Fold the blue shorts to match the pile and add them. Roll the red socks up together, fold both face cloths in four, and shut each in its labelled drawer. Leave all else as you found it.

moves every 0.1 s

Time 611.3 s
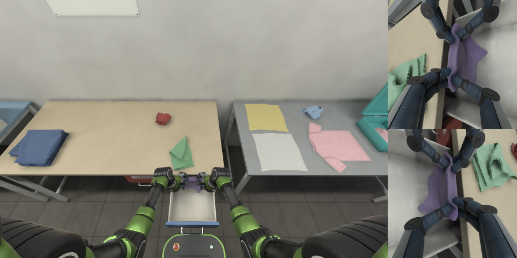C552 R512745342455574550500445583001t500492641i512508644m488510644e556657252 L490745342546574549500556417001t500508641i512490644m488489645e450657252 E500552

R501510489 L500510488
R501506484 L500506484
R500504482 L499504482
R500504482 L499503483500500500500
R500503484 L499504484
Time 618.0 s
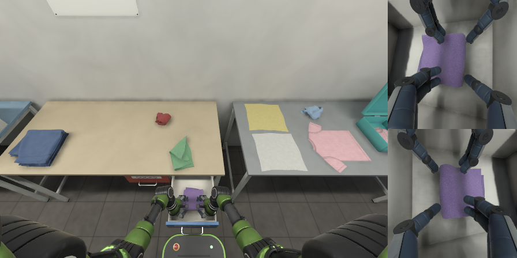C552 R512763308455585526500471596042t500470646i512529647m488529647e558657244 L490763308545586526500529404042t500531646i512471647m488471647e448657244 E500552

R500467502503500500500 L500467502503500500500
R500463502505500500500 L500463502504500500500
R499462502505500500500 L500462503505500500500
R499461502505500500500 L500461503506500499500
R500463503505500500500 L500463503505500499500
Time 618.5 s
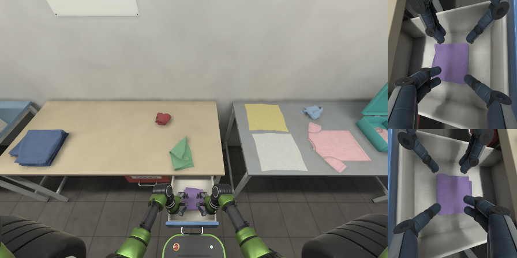C552 R512748309455584531500466594042t500470646i512529647m488529647e561657235 L490748310545584530500534406042t500531646i512471647m488471647e446657234 E500552

R500473502 L500473502504500500500
R500485501
R500494500
hold
hold
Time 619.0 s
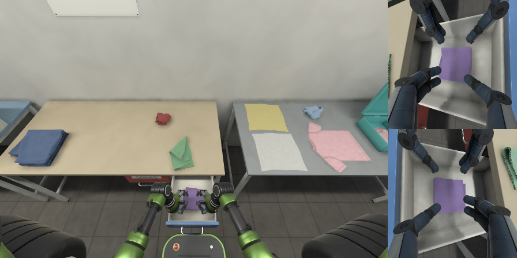C552 R512741310455583533500463593042t500470646i512529647m488529647e562656232 L490741310545583533500537407042t500531646i512471647m488471647e445656231 E500552

L500499499
hold
R502498501501501500500t500496500i500504500m500504500 L501498500t500504500i500496500m500496500
R512492508502502497500 L503493504501502503500t500507500i500493500m500493500
R524485516504503493500 L506486509502504506500t500506500
R534480522505504491500 L507481512503505509500
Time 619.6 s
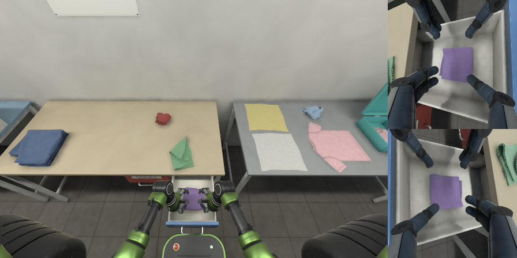C552 R517738313459584536500461592049t500466646i512532647m488532647e562656231 L491739312543584533496538408054t500536646i512465647m488465647e445656232 E500552

R539478525505505489500 L509479513503505510500
R540477527505505489500 L508478514503505511500
R539476528505506489500 L509479514503506511500
R537478529505505489500 L513481515504507513500
R534482529504505490500 L518485514504509515500
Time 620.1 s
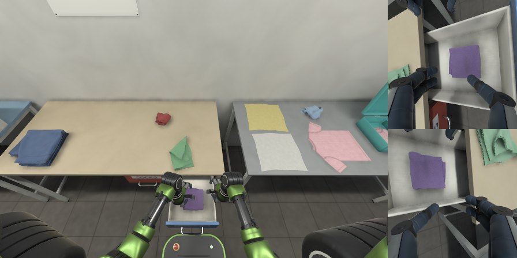C552 R532730325474586544501454589050t500466646i512533647m488533647e560657232 L495731318531589534482541410055t500537646i512464647m488465647e446657237 E500552

R532484530503505490500 L523486514505509516500
R531485531502505491500 L524487514505510516500
R531485531502505491500 L525487513505510516500
R530485530502505491500 L525488513505510517500
R530485530502505491500 L525488513506510517500
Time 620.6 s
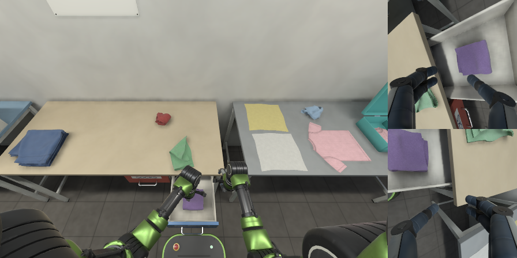C552 R544725336486587548501452588050t500466646i512533647m488533647e559657239 L503727323517591536463540416055t500537646i512464647m488464647e451657247 E500552

R530485531502505491500 L525488513506510517500
R530485531502505491500 L524487514505510517500
R528486529502504492500 L523488513505509516500
R520489521502503494500 L517491509503506511500
L509495504502504506500
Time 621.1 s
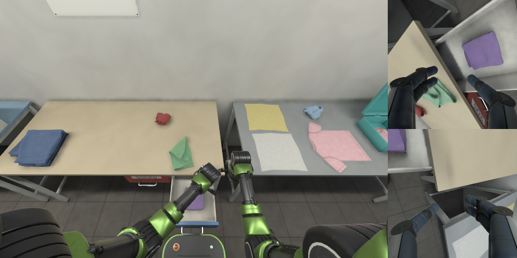C552 R556719348499586550500450586050t500466646i512533647m488533647e558657248 L512722329501591542444535425055t500537646i512464647m488464647e461655256 E500552

R504497503
hold
hold
hold
hold
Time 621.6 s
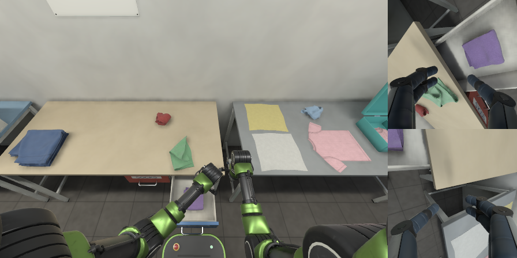C552 R557719349500586551500449586050t500466646i512533647m488533647e558657249 L513722329501591542442535426055t500537646i512464647m488464647e462655257 E500552

L500499500 B506504500
B516511500
B526519500
B535526500
B544531500
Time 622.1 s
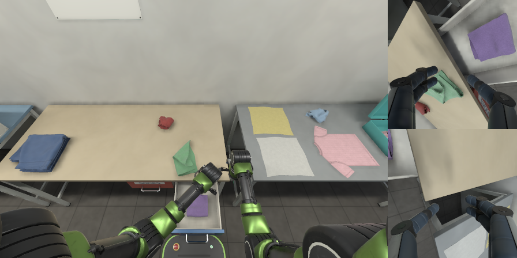C552 R555718350500586551500449586050t500466646i512533647m488533647e556657251 L512722330501591543442535426055t500537646i512464647m488464647e461655259 E500552

B549535500
B551536500
B550536500
B547534500
B542530500
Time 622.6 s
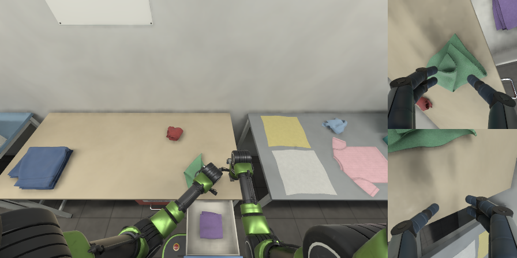C552 R557719348500586551500449586050t500466646i512533647m488533647e560657246 L513722328501591542442535426055t500537646i512464647m488464647e464655254 E500552

B535525500
B525518500
B515511500
hold
hold
